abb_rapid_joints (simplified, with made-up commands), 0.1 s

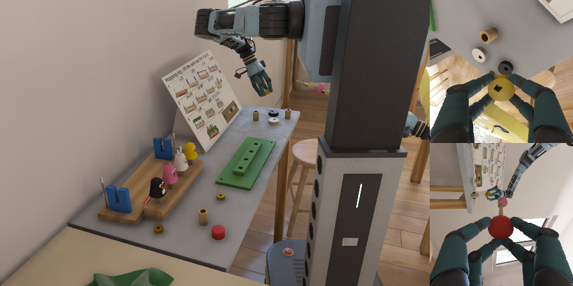R joints 29 65 -117 94 42 82 -17, 239 -181 91, 50 83 23, -17 -17 97, 28, tips 19 -23 130, 19 21 130, -19 5 130, -19 -4 131. L joints 81 52 -105 83 -60 70 36, 451 214 102, -26 -43 -86, 90 20 -38, 23, tips 19 19 130, 19 -20 130, -19 -20 130, -19 20 130. Torso joints 725. Base. Camera -1001 363 631, 88 4 -47, 3 -100 -3
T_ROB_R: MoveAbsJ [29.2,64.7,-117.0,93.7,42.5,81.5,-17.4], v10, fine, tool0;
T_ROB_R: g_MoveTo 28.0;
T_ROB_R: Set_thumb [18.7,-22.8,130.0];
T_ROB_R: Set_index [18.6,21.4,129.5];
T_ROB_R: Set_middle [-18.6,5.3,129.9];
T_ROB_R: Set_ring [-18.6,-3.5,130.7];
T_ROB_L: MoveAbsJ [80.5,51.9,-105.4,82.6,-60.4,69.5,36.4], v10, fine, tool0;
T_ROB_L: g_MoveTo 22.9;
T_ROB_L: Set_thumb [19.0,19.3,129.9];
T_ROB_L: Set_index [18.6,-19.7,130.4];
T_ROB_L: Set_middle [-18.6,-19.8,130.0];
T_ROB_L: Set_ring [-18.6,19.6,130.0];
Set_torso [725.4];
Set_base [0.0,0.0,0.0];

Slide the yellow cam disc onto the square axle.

T_ROB_R: MoveAbsJ [28.8,64.4,-117.0,93.2,42.7,82.0,-17.5], v20, fine, tool0;
T_ROB_R: g_MoveTo 12.8;
T_ROB_R: Set_thumb [17.8,10.2,114.0];
T_ROB_R: Set_index [25.6,-26.6,90.5];
T_ROB_R: Set_middle [-18.6,-37.4,86.0];
T_ROB_R: Set_ring [-18.6,40.6,83.6];
T_ROB_L: MoveAbsJ [77.4,48.9,-103.2,74.3,-45.3,76.3,52.1], v400, fine, tool0;
T_ROB_L: g_MoveTo 7.9;
T_ROB_L: Set_thumb [18.0,8.9,126.4];
T_ROB_L: Set_index [18.6,-1.8,123.4];
T_ROB_L: Set_middle [-18.6,-3.8,124.0];
T_ROB_L: Set_ring [-18.6,3.3,123.4];
Set_base [0.1,0.0,0.0];
